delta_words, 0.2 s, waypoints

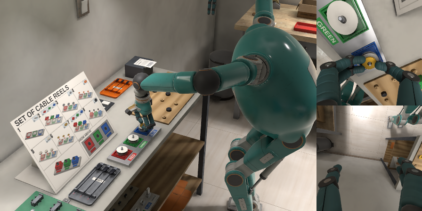R 309 784 2312, 0 100 0, -25 0 -97, 126, tips 0 -75 146, 12 74 147, -12 74 147. L -59 1022 1487, 1 99 15, -56 -11 82, 19, tips 0 20 130, 12 -15 130, -12 -16 131. Base. Camera 1058, 0 53 85, 100 0 0

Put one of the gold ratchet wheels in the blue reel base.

R right 0 L down 2 close 1t500501500i500499500m500499500 B500500500
